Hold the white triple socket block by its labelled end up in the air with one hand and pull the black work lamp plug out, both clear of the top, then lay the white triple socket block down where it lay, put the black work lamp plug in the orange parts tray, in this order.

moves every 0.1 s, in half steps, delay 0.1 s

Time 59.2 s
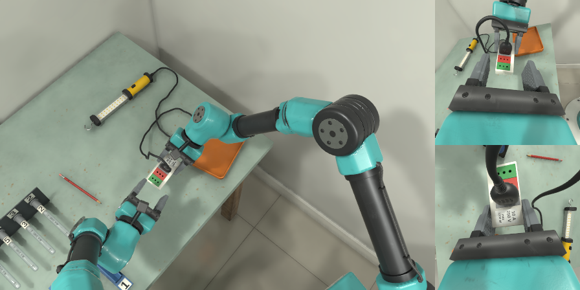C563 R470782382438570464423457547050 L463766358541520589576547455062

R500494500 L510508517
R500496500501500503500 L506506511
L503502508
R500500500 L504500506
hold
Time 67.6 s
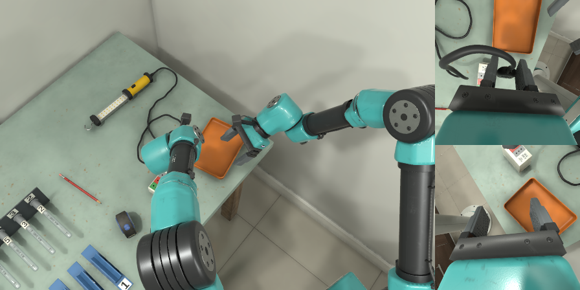C563 R519779392429564470461500592078 L487776391528586543586498449034

R596472506500532500500 L563526574492486512500
R596472506500532500500 L558540566493488510500
R593474507498532499500 L544562553495492506500
R589476507499532497500 L532574541495496502500
R574480507501526498500 L522568530
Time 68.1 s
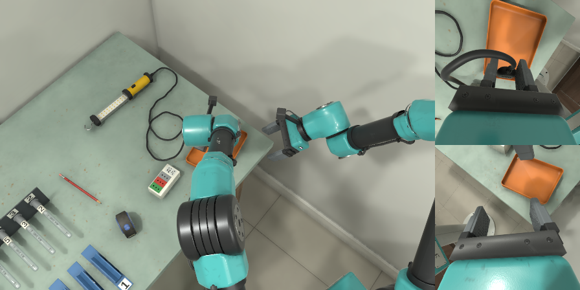C563 R546771394423563493492501600078 L502788409517591538591501458034

R559482505500520500500 L515554520497500501500
R547488503500516500500 L510538513
R530492502500510500500 L506522507
R513496501 L503510503
hold
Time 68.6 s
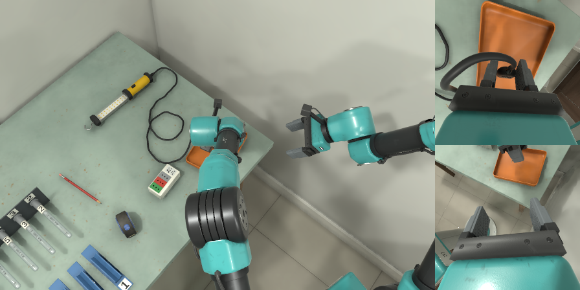C563 R559767395423563506508501600078 L505799413516592536591501458034

hold
L500500500
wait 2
L500504500
L500508500
L500510500
L500510500
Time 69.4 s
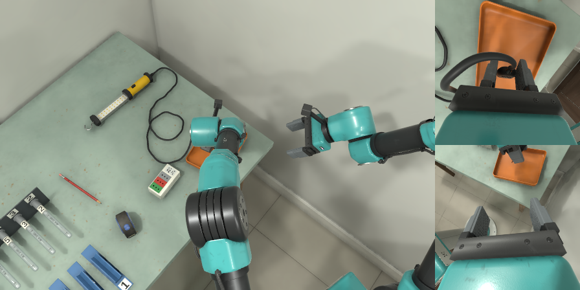C563 R559767395423564505508501600078 L505800413516592536591501458034

L500510500
L500510500
L500510500
L500510500
L500512500
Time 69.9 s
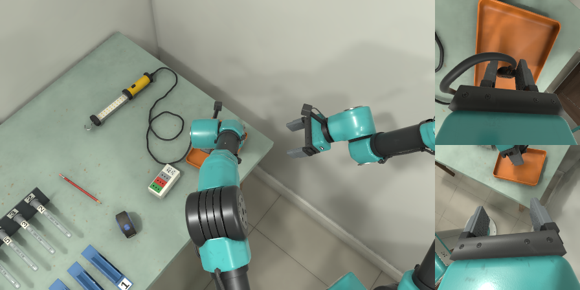C563 R559767395423564505508501600078 L505802413516592536591501458034

L500512500
L500500500
hold
hold
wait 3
L500500500500500500528
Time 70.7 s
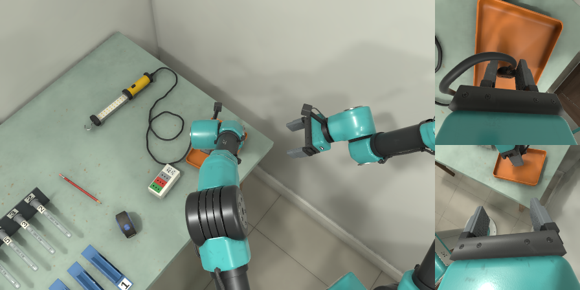C563 R559767395423564505508501600078 L505803413516592536591501458034

hold
hold
hold
hold
hold
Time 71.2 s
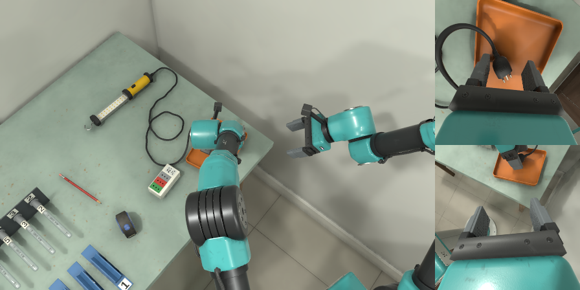C563 R559767395423564505508501600078 L505803413516592536591501458062

hold
L499484497
L498464495
L498436490
L498418486
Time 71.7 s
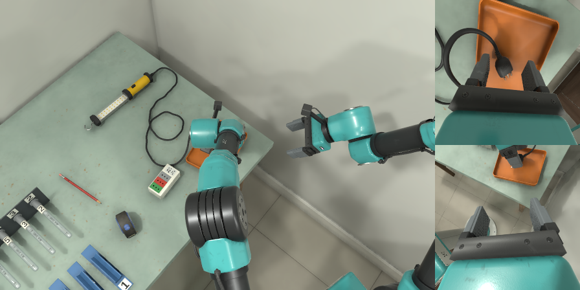C563 R559767395423564505508501600078 L505800413516592536591501458062

L498404479
L502406477
L505404474
L507412470498500499500
L506420472
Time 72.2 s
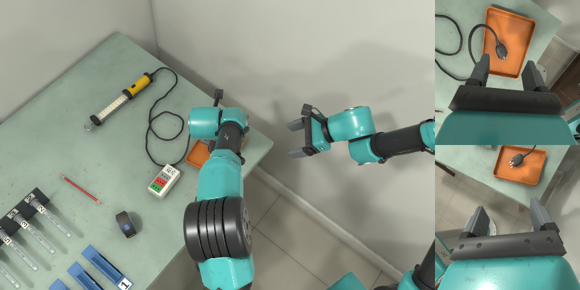C563 R559767395423563505508501600078 L506773406516592536591501458062

L506436476
L506450483
L503466488
L501484494
L501494498
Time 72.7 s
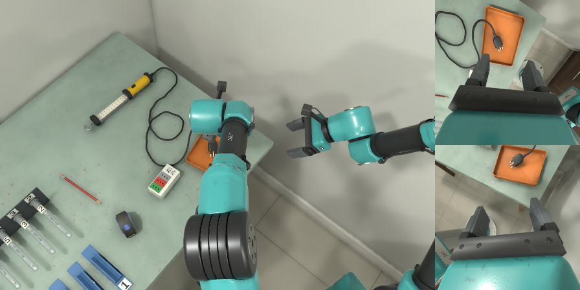C563 R559767395423563505508501600078 L507759401516592536591500458062

hold
L500500500
hold
hold
hold
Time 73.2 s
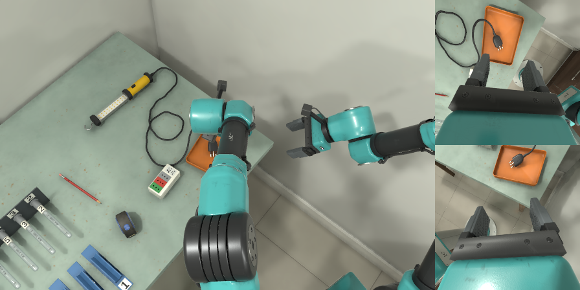C563 R559767395423564505508501600078 L507758401516592536591500458062

hold
hold
hold
hold
hold
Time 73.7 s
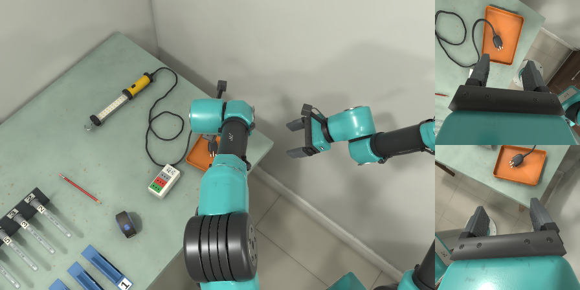C563 R559767395423564505508501600078 L507758401516592536591500458062

done
